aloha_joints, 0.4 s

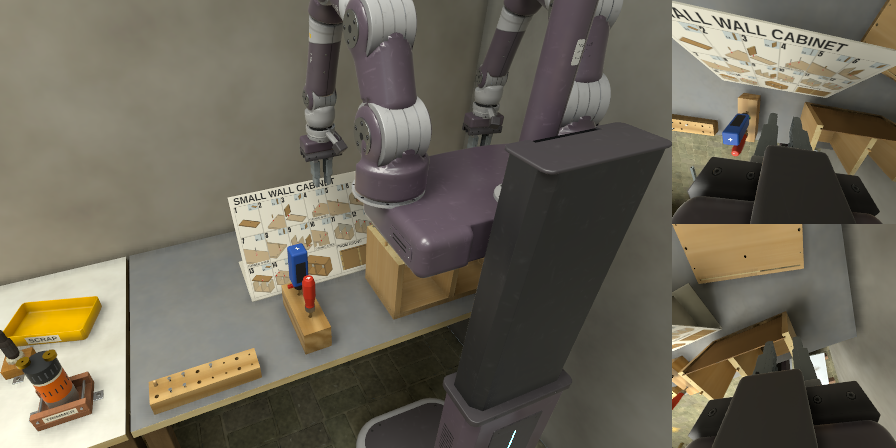R joints 14 14 50 94 0 22 -3, 381 -270 1122, -1 0 -100, -20 -98 0, 26. L joints 2 21 35 105 2 16 -3, 402 198 1131, 5 -1 -100, 1 -100 1, 20. Torso joints 969. Base. Camera -510 503 1659, 77 -29 -57, -36 -93 -2
[0.035, 0.365, 0.618, 1.829, 0.035, 0.274, -0.058, 0.21, 0.251, 0.251, 0.865, 1.644, 0.005, 0.387, -0.055, 0.27, 0.969, 0.000, 0.000, 0.000]

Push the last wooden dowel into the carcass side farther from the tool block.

[0.394, 0.430, 0.623, 1.751, 0.100, 0.265, -0.480, 0.21, 0.250, 0.251, 0.865, 1.644, 0.002, 0.386, -0.052, 0.27, 0.969, 0.000, 0.000, 0.000]
